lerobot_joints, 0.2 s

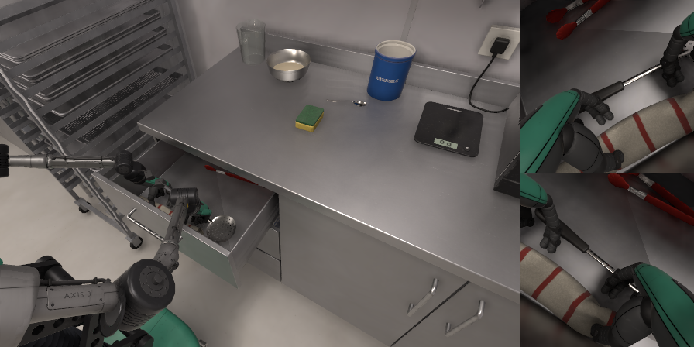R joints 34 21 -58 66 43 -55 36, 448 -70 32, -43 19 -88, 90 11 -42, 45, tips 15 17 124, 23 77 126, 6 77 125, -10 41 66, -21 39 59. L joints 40 22 -67 64 48 -51 41, 456 70 29, -42 -20 -89, -91 8 41, 45, tips 15 -17 124, 24 -77 126, 7 -77 125, -10 -41 65, -22 -40 59. Torso joints 332. Base. Camera 166 -614 885, 52 40 -75, 54 -84 -7
{"right_j1.pos": 34.0, "right_j2.pos": 21.1, "right_j3.pos": -57.6, "right_j4.pos": 66.2, "right_j5.pos": 42.9, "right_j6.pos": -55.4, "right_j7.pos": 36.1, "right_grip.pos": 47, "right_thumb_x.pos": 15.0, "right_thumb_y.pos": 16.8, "right_thumb_z.pos": 124.4, "right_index_x.pos": 23.3, "right_index_y.pos": 77.1, "right_index_z.pos": 125.7, "right_middle_x.pos": 6.5, "right_middle_y.pos": 77.3, "right_middle_z.pos": 125.4, "right_ring_x.pos": -10.1, "right_ring_y.pos": 40.5, "right_ring_z.pos": 65.5, "right_little_x.pos": -21.1, "right_little_y.pos": 38.9, "right_little_z.pos": 59.3, "left_j1.pos": 39.6, "left_j2.pos": 22.4, "left_j3.pos": -67.4, "left_j4.pos": 63.8, "left_j5.pos": 48.1, "left_j6.pos": -51.0, "left_j7.pos": 41.1, "left_grip.pos": 47, "left_thumb_x.pos": 14.9, "left_thumb_y.pos": -16.8, "left_thumb_z.pos": 124.2, "left_index_x.pos": 24.0, "left_index_y.pos": -77.0, "left_index_z.pos": 125.6, "left_middle_x.pos": 6.6, "left_middle_y.pos": -77.4, "left_middle_z.pos": 124.8, "left_ring_x.pos": -9.9, "left_ring_y.pos": -40.9, "left_ring_z.pos": 65.3, "left_little_x.pos": -21.9, "left_little_y.pos": -39.7, "left_little_z.pos": 59.0, "t1.pos": 332.2, "forward.pos": 0.0, "left.pos": 0.0, "turn_left.pos": 0.0}

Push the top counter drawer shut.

{"right_j1.pos": 34.6, "right_j2.pos": 21.9, "right_j3.pos": -57.2, "right_j4.pos": 68.3, "right_j5.pos": 43.2, "right_j6.pos": -57.4, "right_j7.pos": 36.6, "right_grip.pos": 47, "right_thumb_x.pos": 14.9, "right_thumb_y.pos": 17.0, "right_thumb_z.pos": 124.4, "right_index_x.pos": 23.2, "right_index_y.pos": 77.6, "right_index_z.pos": 125.8, "right_middle_x.pos": 6.3, "right_middle_y.pos": 76.8, "right_middle_z.pos": 125.1, "right_ring_x.pos": -10.1, "right_ring_y.pos": 40.5, "right_ring_z.pos": 65.6, "right_little_x.pos": -20.9, "right_little_y.pos": 39.0, "right_little_z.pos": 59.0, "left_j1.pos": 40.1, "left_j2.pos": 23.6, "left_j3.pos": -66.9, "left_j4.pos": 66.7, "left_j5.pos": 47.6, "left_j6.pos": -52.6, "left_j7.pos": 42.2, "left_grip.pos": 47, "left_thumb_x.pos": 14.8, "left_thumb_y.pos": -17.0, "left_thumb_z.pos": 124.2, "left_index_x.pos": 24.0, "left_index_y.pos": -77.1, "left_index_z.pos": 125.6, "left_middle_x.pos": 6.6, "left_middle_y.pos": -76.7, "left_middle_z.pos": 124.9, "left_ring_x.pos": -9.9, "left_ring_y.pos": -40.0, "left_ring_z.pos": 65.9, "left_little_x.pos": -21.3, "left_little_y.pos": -39.3, "left_little_z.pos": 59.4, "t1.pos": 332.2, "forward.pos": 0.1, "left.pos": 0.0, "turn_left.pos": 0.0}
